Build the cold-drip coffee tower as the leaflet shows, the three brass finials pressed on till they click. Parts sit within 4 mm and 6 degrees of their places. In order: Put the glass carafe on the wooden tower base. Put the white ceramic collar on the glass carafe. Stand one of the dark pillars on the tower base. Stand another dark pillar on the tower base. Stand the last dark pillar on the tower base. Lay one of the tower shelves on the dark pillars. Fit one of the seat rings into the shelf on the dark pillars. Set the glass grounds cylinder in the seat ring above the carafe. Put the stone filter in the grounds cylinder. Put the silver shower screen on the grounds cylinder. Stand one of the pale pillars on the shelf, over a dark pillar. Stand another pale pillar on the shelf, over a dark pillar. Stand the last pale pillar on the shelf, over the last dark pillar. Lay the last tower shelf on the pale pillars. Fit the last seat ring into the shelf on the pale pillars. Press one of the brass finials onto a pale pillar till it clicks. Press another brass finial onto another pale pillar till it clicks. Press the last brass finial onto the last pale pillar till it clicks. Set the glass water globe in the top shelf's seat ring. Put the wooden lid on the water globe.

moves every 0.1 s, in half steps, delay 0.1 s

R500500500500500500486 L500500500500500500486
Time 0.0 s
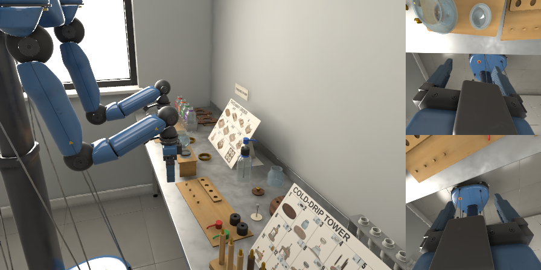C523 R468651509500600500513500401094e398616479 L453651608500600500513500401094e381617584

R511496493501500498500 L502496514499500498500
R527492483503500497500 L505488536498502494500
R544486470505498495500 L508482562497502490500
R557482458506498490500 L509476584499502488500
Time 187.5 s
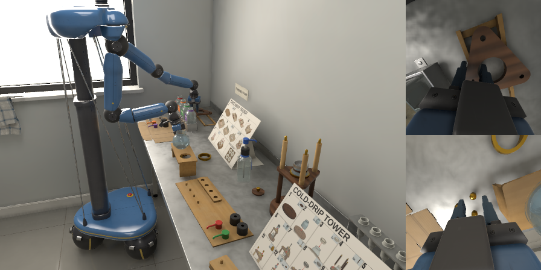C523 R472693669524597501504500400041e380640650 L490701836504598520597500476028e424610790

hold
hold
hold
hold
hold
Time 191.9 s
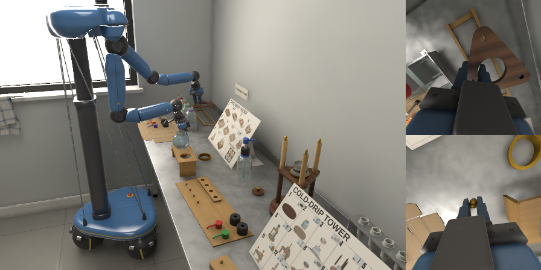C523 R480691678526597504513500401019e388641652 L498680825512597520591498459027e418619782

R543438570501476498500 L538434432499534498500
R537438571501476498500 L538434430499534498500
R531436573501476498500 L540432430499534498500
R527436572501476496500 L540432430499534498500
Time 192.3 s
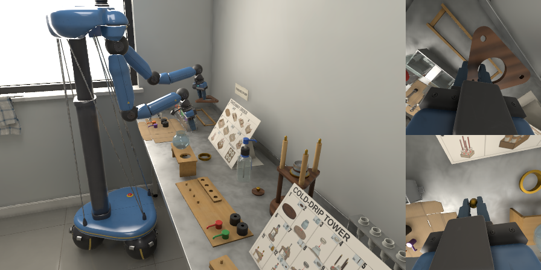C523 R490677694526596509531501405019e401641657 L506665809518597517577497436027e420619776

R522436571501478496500 L540434430500536500500
R518438568501478498500 L540436430500536500500
R510450555501482498500 L540436430500534500500
R504464538501488498500 L539436428500534500500
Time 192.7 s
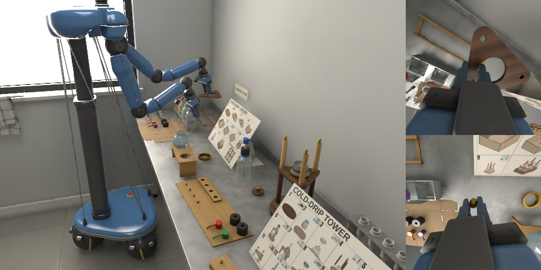C523 R494664709527595514547500412019e413639664 L515651794522597512557497418027e426615771

R501482518502494499500 L539436428500534500500
L539436426502534499500
R500500500 L539436426502534499500
L539436426501534502500
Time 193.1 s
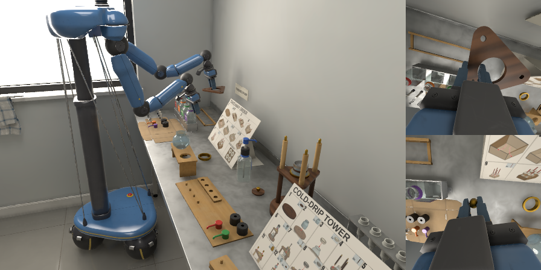C523 R495660713527595516550500414019e416638667 L524637777524597507533498406027e434608766

R500498500 L537436428501534502500
L537436428501534502500
L535434427501532502500
L530434426501532502500
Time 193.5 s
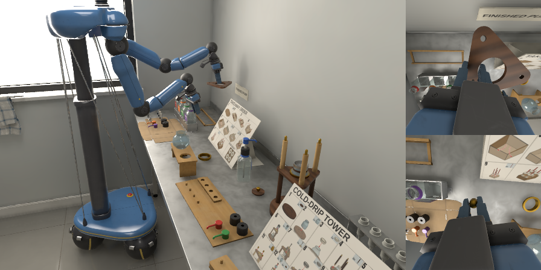C523 R495660713527595516550500414019e416638667 L532623761523597501507499400027e443595760

L528436425501532502500
L525442428501530502500
L517464440499524502500
L510486460499516502500
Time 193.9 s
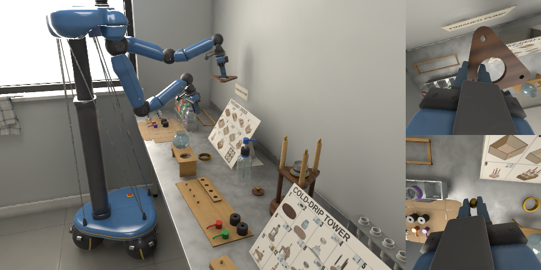C523 R495660713527595516550500413019e416638667 L538610745521598497484500401027e450579752

L506496482500508500500
L501498496
hold
hold
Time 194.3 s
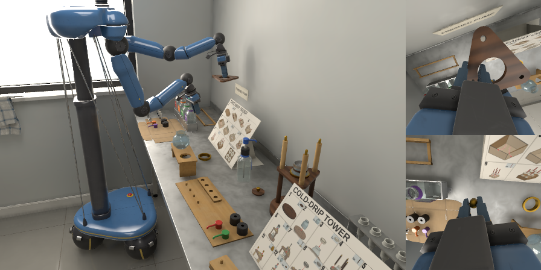C523 R495660713527595516550500414019e416638667 L540609741520598496479500402027e451574750

hold
B500497500
B500494500
B500489500
B500485500
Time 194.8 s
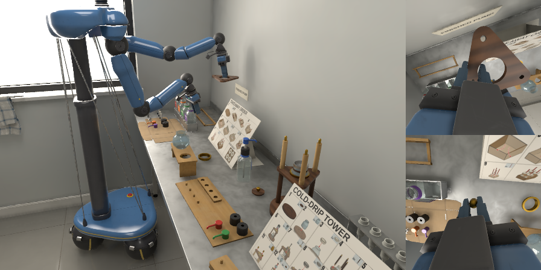C523 R495660712527595516550500414019e416638666 L540609740520598495479500402027e451574749

B501481500
B501477500
B500473500
B500469500
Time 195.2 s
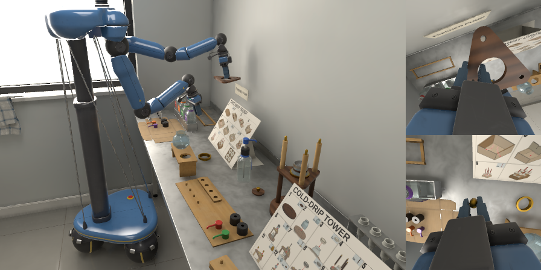C523 R498660704527595516550500413019e419638658 L542609732520598495479500402027e454575741

B501465500
B501462500
B500459500
B500455499
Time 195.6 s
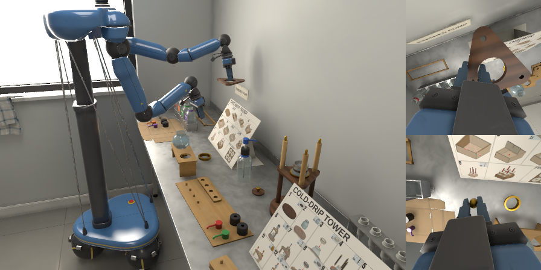C523 R502660690527595516550500414019e424638643 L547609718520598495479500402027e458575727

B501452500
B501449500
B501447500
B501444499
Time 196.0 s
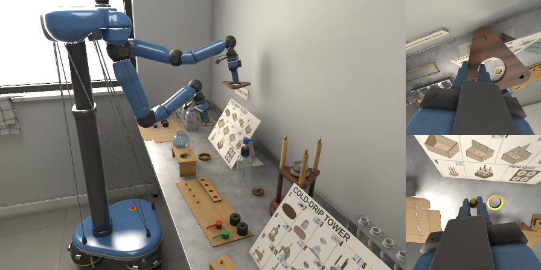C523 R508660669527595516550500413019e430638623 L553609698520598495479500402027e465575706

B501442500
B501441500
B501439500
B501438500
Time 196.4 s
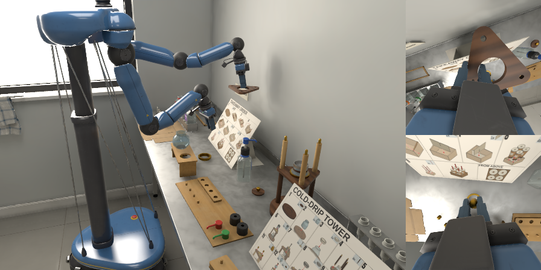C523 R516660644527595516550500413019e437638598 L561609673520598495479500402027e472575682

B501437500
B501436500
B501435500
B501436499
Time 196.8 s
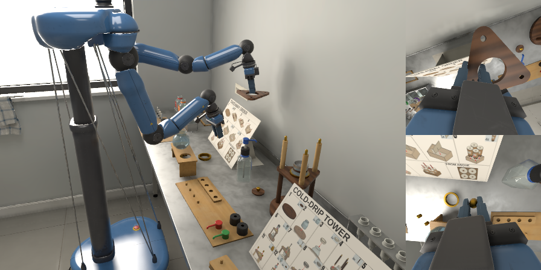C523 R524660617527595516550500413019e445638571 L569609646520598495479500402027e481574655

B501436499
B501436500
B502437500
B502437500
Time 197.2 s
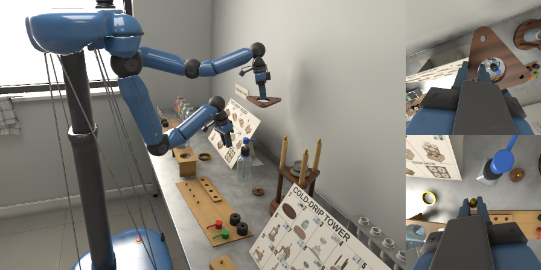C523 R533660590527595516550501413019e454638544 L577609618520598496479500402027e489574627

B501439500
B500440500
B501442500
B501444500
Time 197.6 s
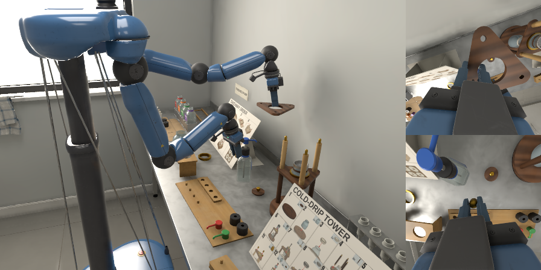C523 R541661563527595516550501413019e462638518 L586609591520598496478500402027e497574601

B501447500
B501449500
B501452500
B501455499
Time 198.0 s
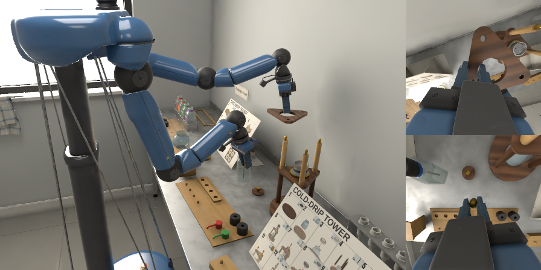C523 R548660540527595516550501413019e469638494 L593609568520598496478500402027e504574578

B501459499
B500462500
B500465500
B500468500
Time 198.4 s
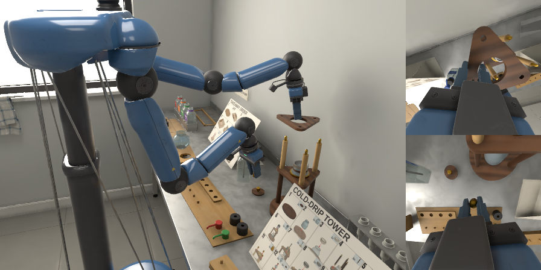C523 R554660522527595516550501413019e475638476 L598609550520598496478500402027e510574559

B501473500
B501477500
B501481500
B500484500
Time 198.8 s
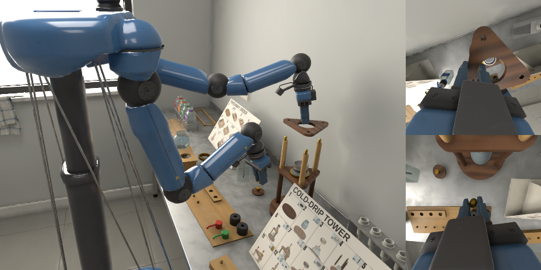C523 R557660510527595516550501413019e478638464 L602609538520598496478500402027e514574547

B500489500
B500493500
hold
hold
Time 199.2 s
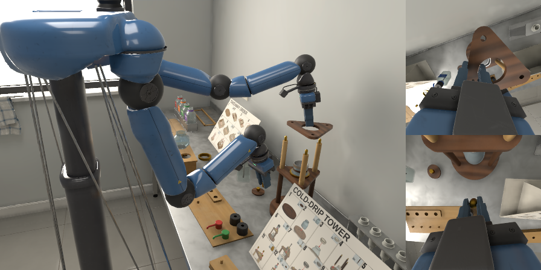C523 R559660505527595516550501413019e480638459 L604609533520598496478500402027e515574542

hold
L500512506500498500500
L502524508500496500500
L502528508
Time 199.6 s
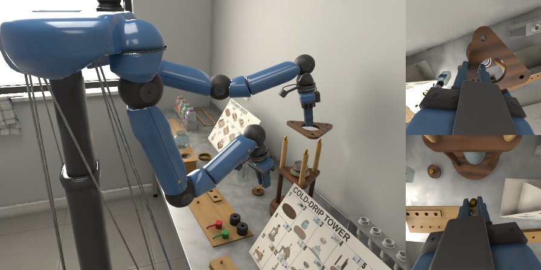C523 R559660505527595516550500413019e480638459 L603610534520598496479500402027e515575542

L502522506500498500500
L501512502
L499502502
hold
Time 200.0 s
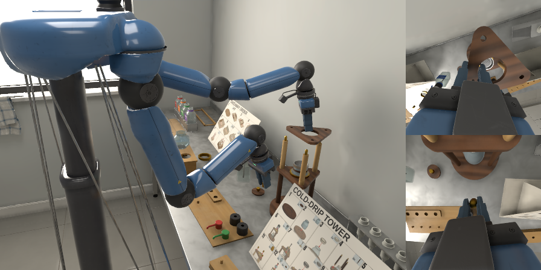C523 R559660505527595516550500413019e480638459 L604615535520598496481500402027e515577543

hold
L482502486500498500500
L466508474
L469520477502498499500
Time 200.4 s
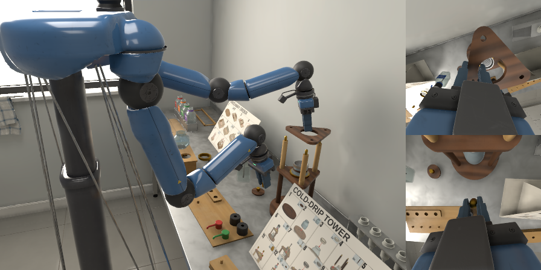C523 R559660505527595516550500413019e480638459 L603615534520598496481500402027e514579543

L482524486
L492526494
L498524499
L500522500
